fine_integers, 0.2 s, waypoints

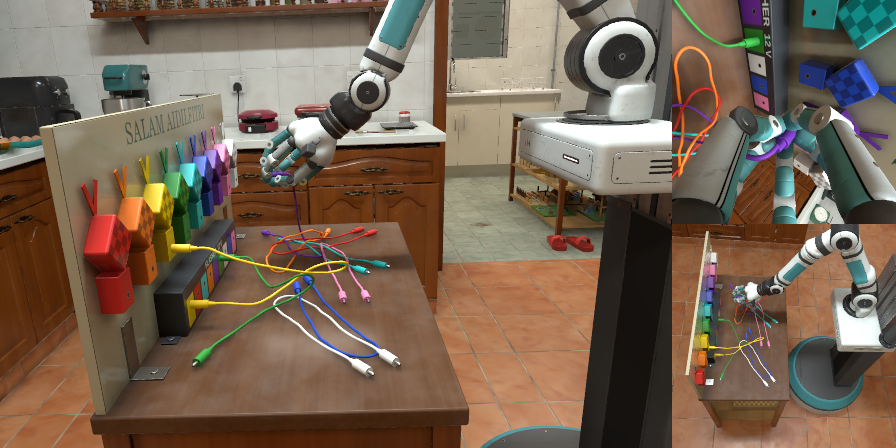R 648 -89 986, 77 -12 -63, 29 -81 51, 7, tips 0 -9 144, 11 -5 145, 10 13 144, -5 8 145, -8 -2 142. Base. Camera 515 908 1184, 1 -96 -28, -100 0 -4
64838,-8941,98648,24468,7092,10973,726,0,-886,14363,1122,-544,14509,998,1297,14351,-528,809,14518,-777,-200,14237,0,0,0

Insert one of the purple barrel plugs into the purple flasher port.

65135,-3442,94695,22838,9043,12048,3104,0,1813,12064,-2776,957,10510,-1200,-1703,11052,1959,-2673,10139,2697,796,10758,-3,4,2
